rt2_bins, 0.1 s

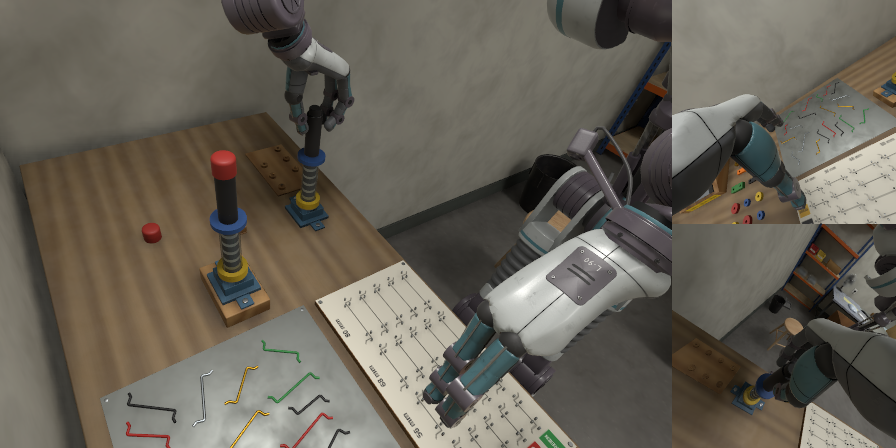R 487 -360 229, 1 2 -100, -100 -5 -1, 30, tips 21 33 153, 34 83 154, 9 83 155. L 584 143 255, 0 0 -100, -100 0 0, 119, tips 21 13 152, 30 -130 154, 6 -130 154. Base. Camera 875 216 644, -46 -56 -69, -83 55 11

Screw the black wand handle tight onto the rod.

0 128 128 128 128 128 141 191 128 128 128 128 128 128 128 128 128 128 128 128 128 128 128 0 128 128 128 128 128 128 128 128 128 128 128 128
